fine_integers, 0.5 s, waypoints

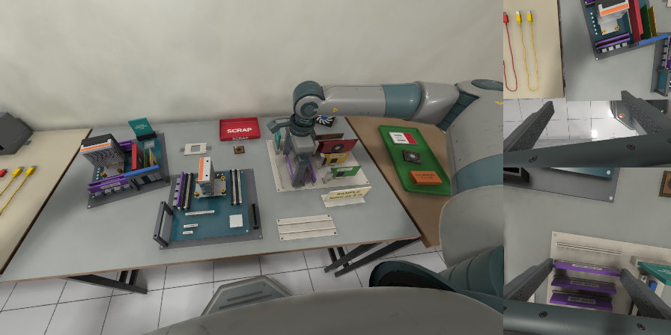R 507 -232 39, 0 0 -100, 100 -10 0, 128. L 426 492 306, 0 0 -100, 3 -100 0, 128. Base. Head -12 52. Camera 128 -14 559, 60 -12 -79, -20 -98 0
50678,-23245,3863,23217,21092,23,12800,42601,49183,30636,-31391,-415,18,12800,0,0,0,-2014,9023

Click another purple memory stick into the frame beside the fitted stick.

50665,-23231,3931,23220,21093,31,11200,42585,49175,30646,-31398,-415,17,12800,16,10,2,-2010,9023
